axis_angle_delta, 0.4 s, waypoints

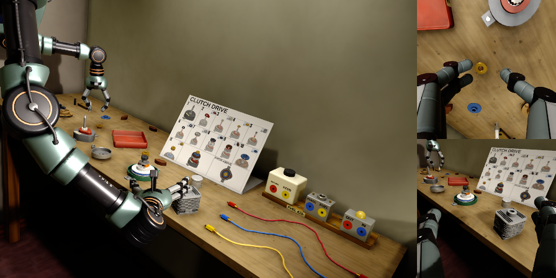R 407 -321 138, 49 87 -7, 87 -48 14, 126, tips 0 -75 146, 12 74 147, -12 74 147. L 397 453 111, 5 -1 -100, -96 27 -5, 38, tips 0 28 146, 12 -27 147, -12 -27 147. Base. Camera 41 -1130 599, 49 81 -33, 87 -46 17

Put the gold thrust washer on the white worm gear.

right position: -0.1 -0.1 0.0; rotation: 0.35 -0.94 0.02 0.1
left position: 2.5 3.3 -5.8; rotation: 0.03 0.18 0.98 6.9; gripper: 3.8; thumb: 0.0 0.0 -0.1; index: 0.0 -0.1 0.0; middle: 0.0 -0.1 -0.1
base: 0.1 0.0 0.0
